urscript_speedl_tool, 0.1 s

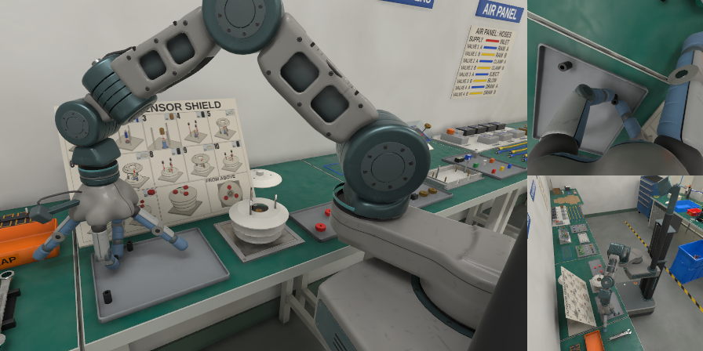R -264 386 478, 0 100 0, -17 0 99, 9, tips 0 -15 157, 124 0 138, 0 14 158, -125 0 137. Base. Camera 411, 2 40 92, 100 -5 0

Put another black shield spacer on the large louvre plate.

speedl(in_tool([0.001, 0.000, -0.058, 0.00, 0.00, 0.00]), a=5)
rq_move(255)
set_thumb([0.000, 0.010, -0.008])
set_index([0.000, 0.000, 0.000])
set_middle([0.000, -0.017, -0.016])
set_ring([0.000, 0.000, 0.000])
set_base([0.000, 0.000, 0.00])
